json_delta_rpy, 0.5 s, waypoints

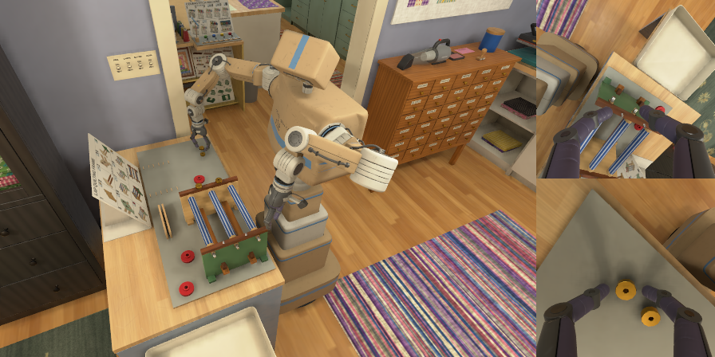R 350 -483 27, 0 0 -100, -63 78 0, 42, tips 0 -29 146, 0 29 146. L 319 352 319, 17 0 -99, 79 60 14, 34, tips 0 26 146, 0 -25 147. Base. Camera 622 923 1116, -32 -65 -69, -91 42 3

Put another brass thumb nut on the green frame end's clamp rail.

{"right": {"grip": 0.22, "thumb": {"thumb_x": 0.0, "thumb_y": 7.8, "thumb_z": 0.0}, "index": {"index_x": 0.0, "index_y": -7.4, "index_z": 0.0}}, "left": {"position": {"x": 0.0, "y": 0.1, "z": 0.0}, "rotation": {"roll": -0.1, "pitch": 0.0, "yaw": 0.0}, "index": {"index_x": 0.0, "index_y": 0.1, "index_z": 0.0}}}
